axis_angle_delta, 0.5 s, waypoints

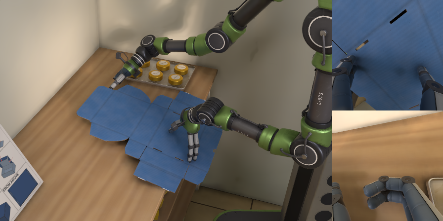R 689 -444 21, 65 -7 -76, -25 -96 -12, 65, tips 0 -104 126, 12 -22 97, -12 -22 98. L 408 -47 18, 21 -7 -97, 49 -86 17, 126, tips 0 75 145, 12 -76 146, -12 -76 146. Base. Camera 524 1234 1094, -3 -81 -59, -100 2 4

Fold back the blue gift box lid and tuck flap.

right position: 1.5 4.2 -0.2; rotation: -0.54 -0.39 -0.74 0.4; gripper: 6.5; thumb: 0.0 -0.1 0.0; index: 0.0 0.0 0.0; middle: 0.0 0.0 0.0
left position: 0.0 0.0 -0.4; rotation: 0.27 0.96 -0.01 4.6; thumb: 0.0 0.0 0.0; index: 0.0 0.4 0.1; middle: 0.0 0.3 0.2
base: 0.0 0.0 0.0
